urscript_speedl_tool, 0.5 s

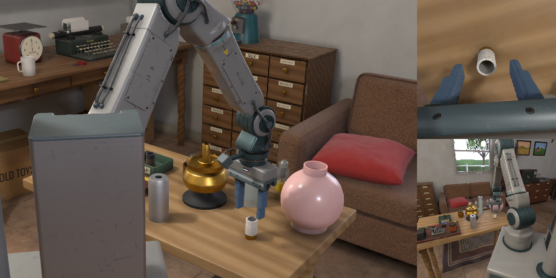R 117 597 1116, 0 100 1, -68 0 73, 57. Base. Camera 1460, 1 36 93, 100 -3 0

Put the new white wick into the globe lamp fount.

speedl(in_tool([-0.017, -0.002, 0.087, 0.00, 0.00, 0.00]), a=5)
rq_move(123)
set_base([0.000, 0.000, 0.000])
